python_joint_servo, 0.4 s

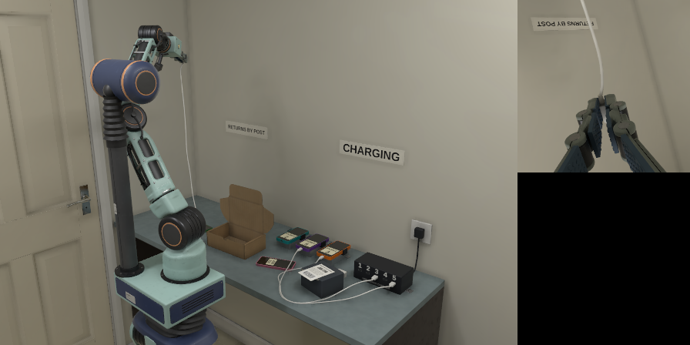R joints -105 36 -109 50 50 61 -1, 437 480 833, 82 47 -33, -50 86 -1, 7. Torso joints 453. Base. Camera -755 -1059 938, 69 66 -29, 69 -73 -1
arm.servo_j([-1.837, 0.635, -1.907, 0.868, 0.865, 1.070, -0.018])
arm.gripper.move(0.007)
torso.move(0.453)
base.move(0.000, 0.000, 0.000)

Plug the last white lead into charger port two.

arm.servo_j([-1.837, 0.635, -1.907, 0.868, 0.865, 1.071, -0.018])
arm.gripper.move(0.000)
